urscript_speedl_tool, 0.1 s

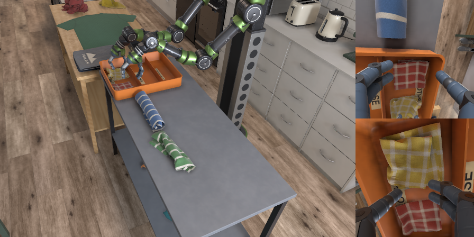R -335 998 1637, -8 100 -3, 93 8 37, 43, tips 0 -30 145, 12 31 147, -12 30 146. L -224 932 1439, -22 97 -10, -88 -24 -42, 71, tips 0 45 146, 12 -44 147, -12 -44 147. Base. Camera 1083, 4 65 76, 100 -5 0

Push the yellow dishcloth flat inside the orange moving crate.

speedl(in_tool([-0.043, -0.021, 0.069, -0.16, -0.03, 0.00]), a=5) # right
rq_move(184) # right
set_thumb([0.000, 0.000, 0.000]) # right
set_index([0.000, -0.015, 0.000]) # right
set_middle([0.000, -0.013, 0.000]) # right
speedl(in_tool([0.000, 0.000, 0.000, 0.00, 0.00, 0.00]), a=5) # left
rq_move(110) # left
set_thumb([0.000, 0.000, 0.000]) # left
set_index([0.000, 0.000, 0.000]) # left
set_middle([0.000, 0.000, 0.000]) # left
set_base([0.000, 0.000, 0.00])
